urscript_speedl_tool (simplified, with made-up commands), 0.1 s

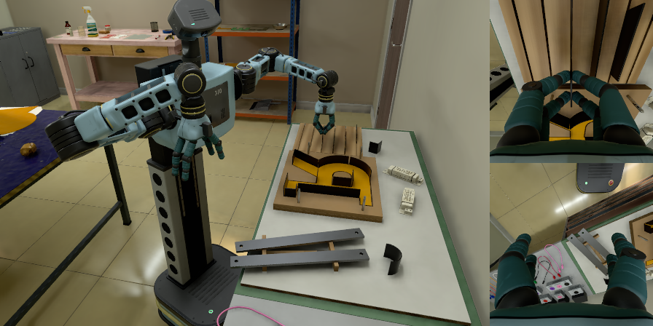R -135 468 815, 0 100 0, 63 0 77, 112, tips 19 -66 131, 19 66 131, -19 66 131, -19 -66 131. L 317 672 1428, 0 100 0, 97 0 -24, 0, tips 19 6 130, 19 -7 130, -19 -7 131, -19 7 130. Base. Camera 794, -2 50 86, 100 3 0

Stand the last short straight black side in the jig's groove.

right: speedl(in_tool([0.000, 0.000, 0.000, 0.00, 0.00, 0.00]), a=5)
right: rq_move(0)
right: set_thumb([0.000, 0.000, 0.000])
right: set_index([0.000, 0.000, 0.000])
right: set_middle([0.000, 0.000, 0.000])
right: set_ring([0.000, 0.000, 0.000])
left: speedl(in_tool([-0.176, 0.036, -0.061, 0.00, 0.00, 0.00]), a=5)
left: rq_move(255)
left: set_thumb([0.000, 0.000, 0.000])
left: set_index([0.000, 0.000, 0.000])
left: set_middle([0.000, 0.000, 0.000])
left: set_ring([0.000, 0.000, 0.000])
set_base([0.000, 0.000, 0.00])
